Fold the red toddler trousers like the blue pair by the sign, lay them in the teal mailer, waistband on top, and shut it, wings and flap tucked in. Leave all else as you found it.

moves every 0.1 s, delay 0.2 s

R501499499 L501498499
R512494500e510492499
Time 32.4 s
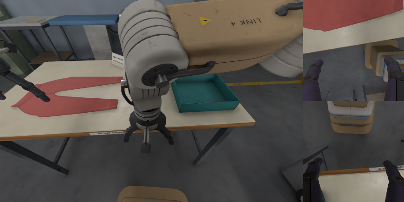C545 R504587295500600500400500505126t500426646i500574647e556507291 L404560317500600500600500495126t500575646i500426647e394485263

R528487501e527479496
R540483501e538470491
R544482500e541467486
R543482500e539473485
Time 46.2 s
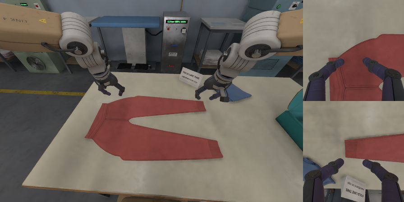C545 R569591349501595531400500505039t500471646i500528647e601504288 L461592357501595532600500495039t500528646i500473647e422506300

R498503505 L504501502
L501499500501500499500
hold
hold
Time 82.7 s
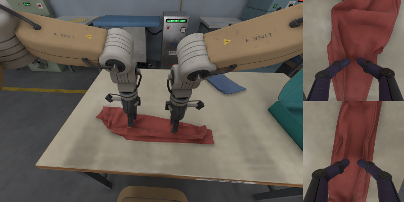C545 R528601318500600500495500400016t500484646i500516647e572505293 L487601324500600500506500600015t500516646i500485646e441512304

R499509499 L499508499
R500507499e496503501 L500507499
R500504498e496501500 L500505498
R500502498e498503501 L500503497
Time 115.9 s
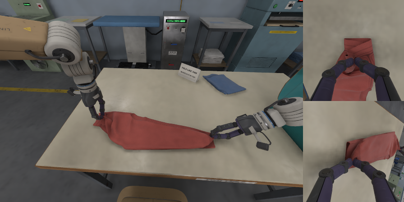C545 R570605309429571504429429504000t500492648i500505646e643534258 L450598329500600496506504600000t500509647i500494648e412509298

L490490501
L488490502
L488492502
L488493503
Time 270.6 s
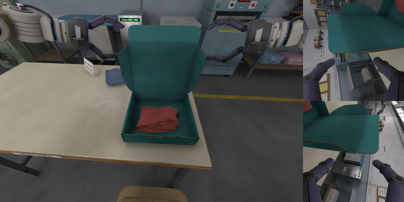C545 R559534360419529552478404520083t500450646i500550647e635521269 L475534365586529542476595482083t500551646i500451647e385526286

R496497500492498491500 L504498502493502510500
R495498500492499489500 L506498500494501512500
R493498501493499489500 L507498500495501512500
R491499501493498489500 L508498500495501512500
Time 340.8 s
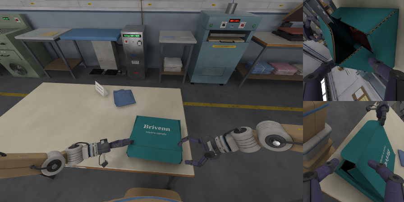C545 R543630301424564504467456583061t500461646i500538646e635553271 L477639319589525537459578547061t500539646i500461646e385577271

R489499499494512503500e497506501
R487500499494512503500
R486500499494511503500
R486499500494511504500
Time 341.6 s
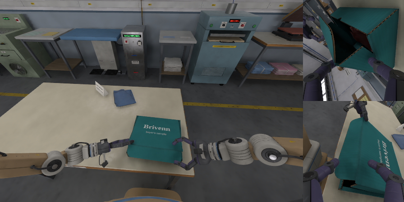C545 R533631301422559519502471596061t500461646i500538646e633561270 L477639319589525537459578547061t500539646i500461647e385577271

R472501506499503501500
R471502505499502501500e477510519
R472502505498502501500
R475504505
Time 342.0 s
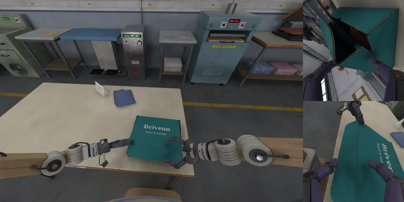C545 R523632304422558522509476597061t500461646i500538646e627566275 L477639319589525537459578547061t500539646i500461647e385577271

R479506504498501500500
R485504503498500500500
hold
R499499499
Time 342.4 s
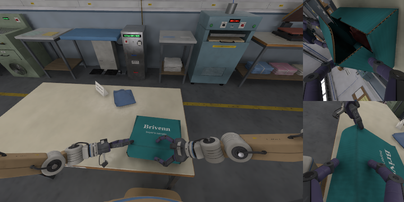C545 R513634306422558522511479597061t500461646i500538646e618569281 L477639319589525537459578547061t500539646i500461647e385577271

hold
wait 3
R502499498i500499500
hold
R501499499 Li500501500
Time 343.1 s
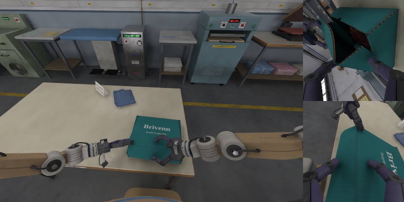C545 R511634306422558521511480597061t500461646i500539646e616570282 L477639319589525537459578547061t500539646i500461647e385577270

hold
Ri500499501
L500498499
L496492500498498499500
L493486501496496497500
Ri500499500 L491483502494494496500i500499500
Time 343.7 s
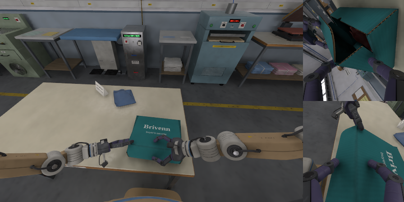C545 R511634306422558521511480597061t500461646i500539647e617570282 L477639319589525537459578547061t500539646i500461647e385577270

L492484502492493494500i500499500
L494486503490491493500
L495486504489490492500
Ri500499499 L497488505488489491500
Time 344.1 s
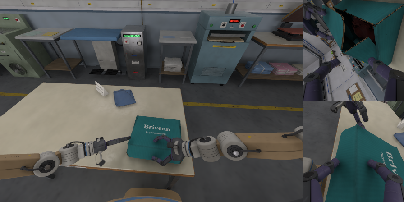C545 R511634306422558521511480597061t500461646i500539647e617570282 L474633320587523542460584536061t500539646i500462647e381574268

L498490505488489491500
L500492505488489491500
L502492506488489491500
L504494507488489491500
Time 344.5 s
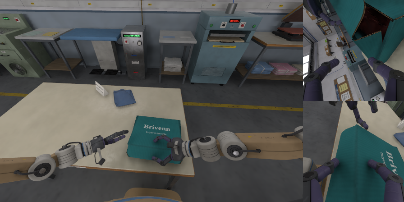C545 R511634306422558521511480597061t500461646i500539647e617570282 L472629322584521550466592518061t500539646i500461647e380574265

L504494510489489492500e505505503
L504494511489489492500e506504505
L505494512488489491500
L506494513488489492500
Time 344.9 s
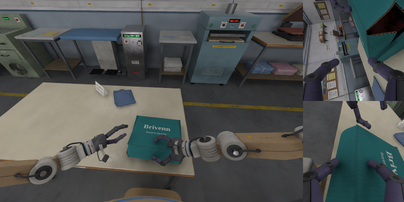C545 R511635306422558521511480597061t500461646i500539646e617570282 L472627326577521561478597494061t500539646i500461647e381576264

L506494514488489492500
L507494515488488491500
L507496515488489491500
L507496516488489492500
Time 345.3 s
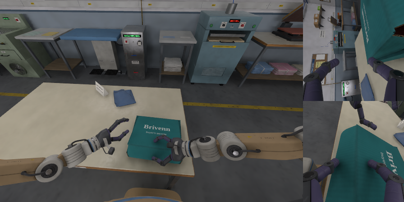C545 R511635306422558521511480597061t500461646i500538646e617570282 L474625333569523569493596475061t500539646i500461647e383578266

L507496516488489492500
L508496516488489492500
L508496515488489492500
Ri500499501 L507497514488489492500
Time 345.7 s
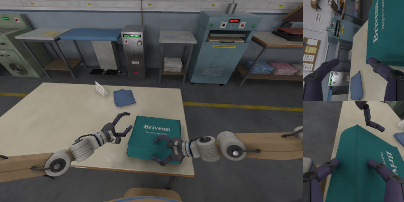C545 R511635306422558521511480597061t500461646i500538646e616570282 L477624340561527575510590458061t500539646i500461647e387581269

L507498514488489492500
L509500514488489492500
L511502515488489492500
L512503516488489491500e519505516
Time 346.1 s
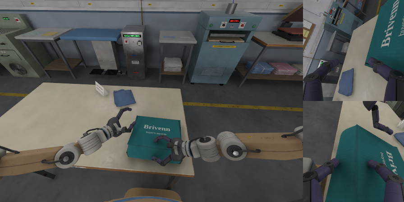C545 R511635306422558521511480597061t500461646i500538647e616570282 L479624347552534578529579446061t500539646i500461647e392583272

L513505516488489492500
L514507516487489492500
L516508516487489492500
Ri500500499 L516509516488489492500
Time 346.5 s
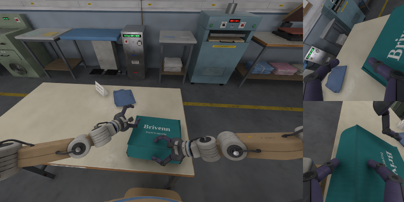C545 R511634306422558521511480597061t500461646i500538647e617570282 L484625354545542579547564440061t500539646i500461647e399586278

L516509515488489492500
L515510514488489491500
L515511514488489491500
L515511512488489492500
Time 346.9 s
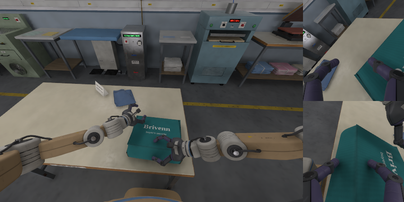C545 R511634306422558521511480597061t500461646i500538647e616570282 L490630361538551578564546439061t500539646i500461647e410589282

L513510510488489492500
L511510509487489492500e528501506
L510511507487489491500
L508510506488489491500
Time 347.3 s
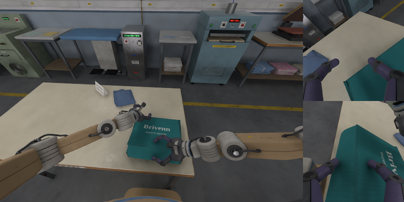C545 R511634306422558521511480597061t500461646i500538646e616570282 L496635367532559574578527444061t500539646i500461647e422592284

L507510504488489492500
L506509503488489492500
L506509503488489492500
L505510502489490492500
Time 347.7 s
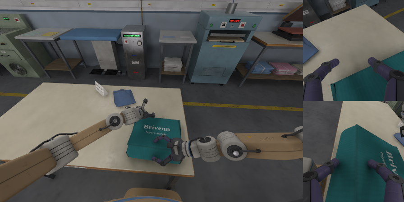C545 R511635306422558521511480597061t500461646i500538646e616570282 L500641370529568567589507454061t500539646i500461647e432592285

L505510502490491493500
L504511502492493494500
L504511501494494495500
L503510500496496497500
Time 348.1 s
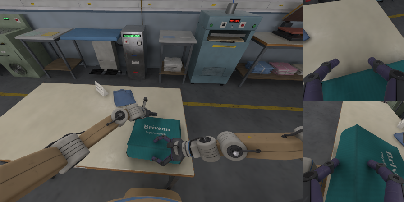C545 R511635306422558521511480597061t500461646i500538646e616570282 L502646371528575559594490468061t500539646i500461647e441592286

L502509499497497498500
L500506499
hold
hold
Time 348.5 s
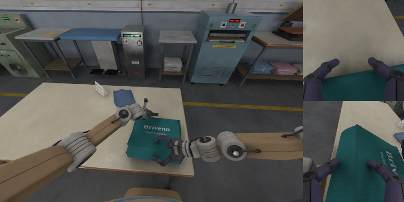C545 R511635306422558521511480597061t500461646i500538646e616570282 L504651372529578555595483475061t500539646i500461647e446590287

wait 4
L498498499
hold
Ri500500501
hold
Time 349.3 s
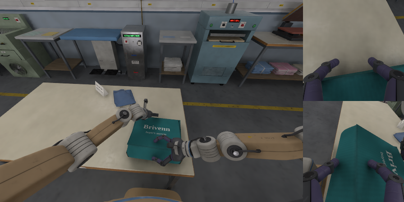C545 R511635306422558521511480597061t500461646i500538646e616570282 L504652372529578555595482476061t500539646i500461647e447590287

hold
R499500499501500500500
R499501500502500499500
R500502501504500499500
R500502501504500499500
R500502501505500499500
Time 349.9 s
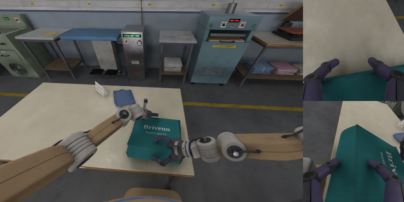C545 R511635306422558522511478597061t500461646i500539647e616570282 L504652372529578555595482476061t500539646i500461647e447590287

R500502502505500500500i500500499
R500502503505500500500
R500502504504500499500
R499501504504500499500t500501500
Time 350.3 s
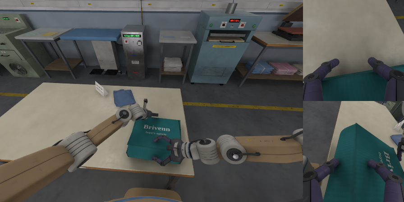C545 R511636307422557526511472595061t500460646i500538647e616572281 L504652372529578555595482476061t500539646i500461647e447590287

R500501505504500500500
R500502505504500500500
R500502505503501500500t500502500
R500501505
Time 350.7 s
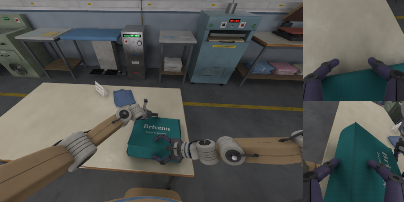C545 R511637309422556528510467594062t500460646i500538646e616573280 L504652372529578555595482476061t500539646i500461647e447590287

R500501506502500500500
R500501506
R500501505
R499500505
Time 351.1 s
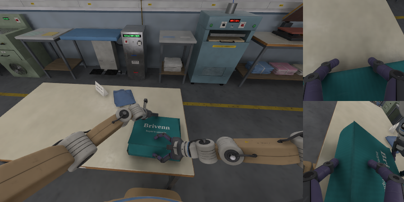C545 R512638312422555530511464593062t500460646i500539646e615574280 L504652372529578555595482476061t500539646i500461647e447590287

R499500505499500500500t500503500
R500499504t500504500
R500499503
R499499502t500504500i500496500
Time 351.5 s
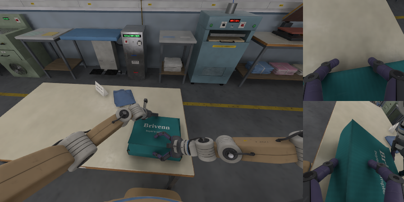C545 R512639314422555530510464593063t500459646i500539646e615574281 L504652372529578555595482476061t500539646i500461647e447590287

Rt500507499i500491499
Rt500510499i500486499
Ri500488499
Rt500509499i500490499 Lt500501501
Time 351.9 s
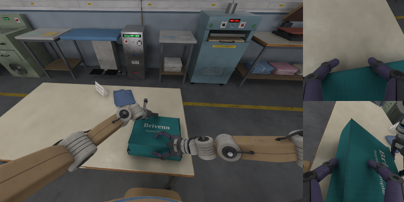C545 R512639315422555530510465593063t500459646i500538646e615573281 L504652372529578555595482476062t500539646i500461647e447590287

Rt500506499i500494499
Rt500503500i500497500 Lt500501500
R499500500t500502500i500499500
R499500501e497497504
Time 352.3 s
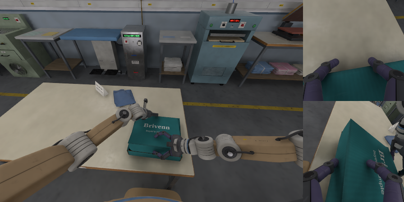C545 R512639315422555530510464593058t500460646i500535646e615573281 L504652372529578555595482476062t500539647i500461647e447590287

R499501502t500502500i500501500
R499501503500501499500t500502500
R499501503
R499500504
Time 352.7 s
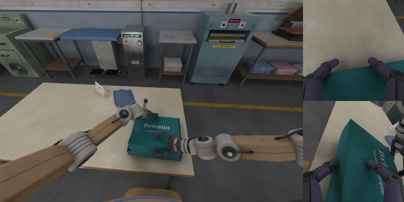C545 R512639315422555530510464593060t500459646i500536646e614573282 L504652372529578555595482476062t500540646i500461647e447590287

R499500505t500506500i500497500
R499500505t500508499i500494499 Li500500499
R499500504t500509499i500492499
R499500504i500494499
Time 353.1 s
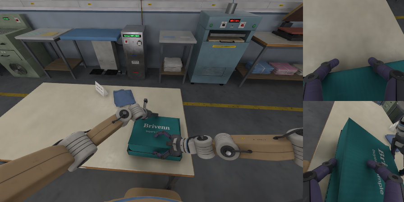C545 R512640316423556530510465593062t500457646i500536646e613573282 L504652372529578555595482476062t500540646i500461647e447590287

R500501504t500507500i500497500
Rt500506500i500499501
R499500503t500505500i500501501 Li500500501
Rt500505500i500502501
